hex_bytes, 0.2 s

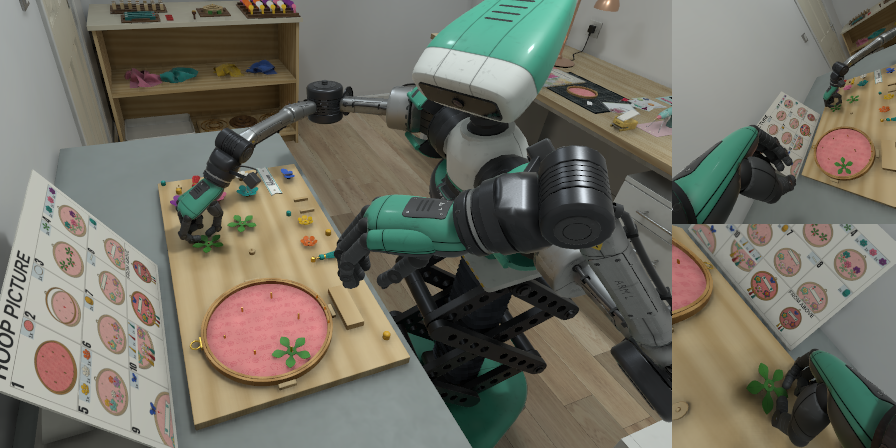R -258 660 772, 0 100 0, -78 0 -63, 4, tips 18 32 107, 18 58 108, 7 44 67, -9 40 59, -21 40 54. L 63 347 365, -23 97 11, 88 26 -40, 12, tips 15 -33 125, 21 -60 125, 4 -60 126, -12 -61 122, -28 -63 109. Base. Camera 1504, 4 61 79, 100 -6 0

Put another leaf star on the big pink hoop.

8487F672A800800800FFF8008008008008008008008007F47F57FD7EE7FE8067F2800800800800800800DFB800800800800800800800800800800800800800800800800800800
